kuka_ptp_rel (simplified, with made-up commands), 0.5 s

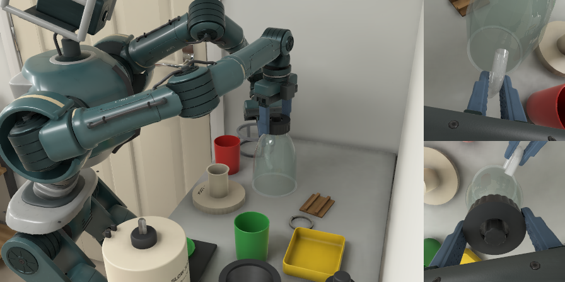R joints 105 -13 -94 53 -74 93 -79, 480 122 184, 1 0 -100, 58 81 0, 71. L joints 122 -18 141 109 91 83 -152, 455 210 84, 18 -65 -74, -96 -28 1, 16. Torso joints 316. Base. Camera 535 -954 697, -18 87 -46, 98 18 -4

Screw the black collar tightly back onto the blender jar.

R: PTP_REL {A1 1.45, A2 0.39, A3 -2.32, A4 0.52, A5 2.88, A6 -1.55, A7 23.65}
R: GRIP(61.1)
L: PTP_REL {A1 0.17, A2 -0.10, A3 -0.03, A4 0.07, A5 -0.07, A6 0.05, A7 0.11}
L: GRIP(0.1)
SET_torso({t1 -1.0})
